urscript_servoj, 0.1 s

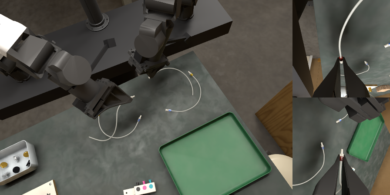R joints 44 -1 135 4 90 101, 322 9 118, 48 45 -75, 66 37 65, 6. L joints 42 -9 143 20 76 -27, 242 104 55, 15 -47 -87, 95 30 0, 6. Camera 573 29 637, -41 5 -91, 35 93 -11
servoj([0.7642, -0.0112, 2.3555, 0.0721, 1.5793, 1.7602]) # right
rq_move(235) # right
servoj([0.7351, -0.1550, 2.5026, 0.3441, 1.3197, -0.4686]) # left
rq_move(233) # left

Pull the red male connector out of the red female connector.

servoj([0.7059, -0.0114, 2.2452, 0.2062, 1.5000, 1.7348]) # right
rq_move(255) # right
servoj([0.7546, -0.0603, 2.4909, 0.2872, 1.2776, -0.5726]) # left
rq_move(255) # left
